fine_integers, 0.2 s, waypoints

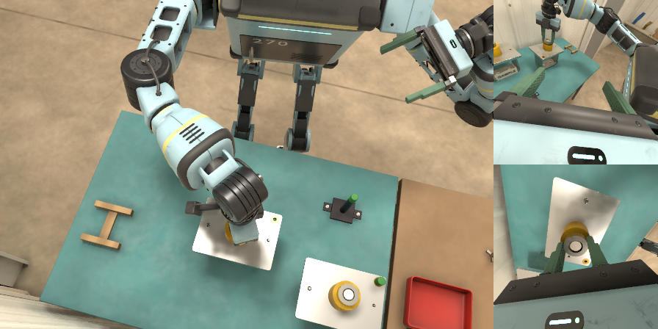R 615 -82 197, 0 0 -100, -94 -35 0, 41. L 305 212 365, 37 -86 -35, -90 -43 8, 110. Base. Camera 831 -74 1036, -39 -1 -92, -10 99 4
61504,-8191,19681,-25794,17838,-8,4104,30460,21182,36471,18478,-10992,12056,11000,0,0,0

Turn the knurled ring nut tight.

61510,-8298,19686,-20655,23521,53,3217,30463,21158,36551,18472,-10998,12072,11000,-15,-1,-2
